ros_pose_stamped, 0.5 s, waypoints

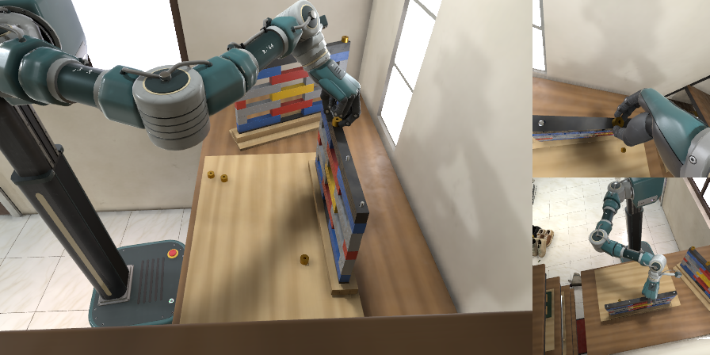R 676 -181 298, 0 1 -100, 81 -59 -1, 14, tips 14 33 124, 23 61 125, 6 62 125, -10 41 57, -22 41 52. Base. Camera 417 -797 743, 11 71 -70, 99 -17 -2
pose: {position: {x: 0.6761, y: -0.1809, z: 0.2985}, orientation: {x: -0.892, y: -0.453, z: 0.000, w: 0.005}}
gripper: {position: 0.0138}
thumb: {thumb_x: 0.0141, thumb_y: 0.0327, thumb_z: 0.1241}
index: {index_x: 0.0234, index_y: 0.0612, index_z: 0.1249}
middle: {middle_x: 0.0062, middle_y: 0.0618, middle_z: 0.1251}
ring: {ring_x: -0.0097, ring_y: 0.0410, ring_z: 0.0571}
little: {little_x: -0.0215, little_y: 0.0407, little_z: 0.0520}
base: {forward: 0.0000, left: 0.0000, turn_left: 0.000}

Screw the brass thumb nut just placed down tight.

pose: {position: {x: 0.6772, y: -0.1805, z: 0.2989}, orientation: {x: -1.000, y: 0.010, z: -0.001, w: 0.002}}
gripper: {position: 0.0000}
thumb: {thumb_x: 0.0150, thumb_y: 0.0377, thumb_z: 0.1231}
index: {index_x: 0.0235, index_y: 0.0590, index_z: 0.1248}
middle: {middle_x: 0.0063, middle_y: 0.0592, middle_z: 0.1242}
ring: {ring_x: -0.0096, ring_y: 0.0427, ring_z: 0.0566}
little: {little_x: -0.0212, little_y: 0.0408, little_z: 0.0520}
base: {forward: 0.0001, left: 0.0001, turn_left: 0.000}
